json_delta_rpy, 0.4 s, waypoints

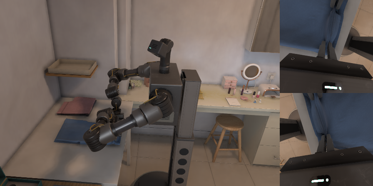R 363 -86 55, 0 25 -97, 100 3 1, 5. L 359 34 55, 2 -35 -94, -100 -4 0, 9. Base. Camera 152 1264 1062, 3 -89 -46, -100 -5 3

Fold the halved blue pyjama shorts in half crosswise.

{"right": {"position": {"x": -24.5, "y": -1.2, "z": 8.3}, "rotation": {"roll": 0.4, "pitch": -0.1, "yaw": 0.1}, "grip": 0.00}, "left": {"position": {"x": -24.9, "y": -1.1, "z": 8.5}, "rotation": {"roll": 0.0, "pitch": 0.1, "yaw": -0.3}, "grip": 0.05}, "base": {"forward": 0.3, "left": 0.0, "turn_left": 0.0}}
